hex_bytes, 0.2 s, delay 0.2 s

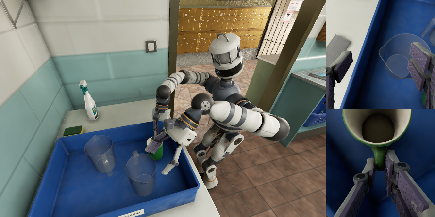R -22 582 564, -11 94 -32, -94 0 33, 14. L -15 431 308, -60 72 -36, -51 0 86, 84. Camera 675, 0 59 81, 100 0 0

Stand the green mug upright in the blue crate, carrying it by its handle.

7F4807816800800800FFF8008008008008008004C6
